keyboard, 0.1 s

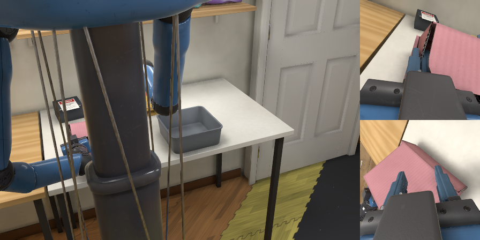R -322 657 1339, -73 65 -21, 28 57 77, 53. L -432 700 1159, -40 12 91, 90 -12 42, 6. Base. Camera 1584, -1 48 88, 100 3 0

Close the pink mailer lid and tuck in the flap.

R> a10 f10 s1 q1 L> x1
